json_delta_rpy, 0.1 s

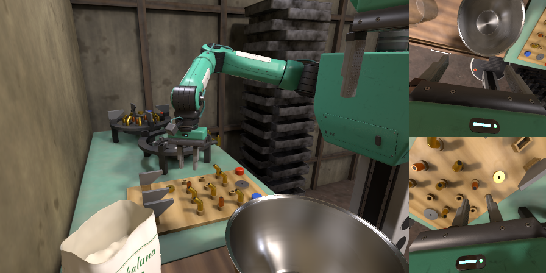R 610 -188 101, 0 -1 -100, 81 -59 0, 33. L 507 278 377, 0 0 -100, 0 -100 0, 110. Base. Camera 828 445 420, -38 -87 -32, -92 40 0

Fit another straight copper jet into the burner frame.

{"right": {"position": {"x": 0.6, "y": 2.2, "z": -8.3}}, "left": {"position": {"x": 0.2, "y": 0.5, "z": -0.2}}}
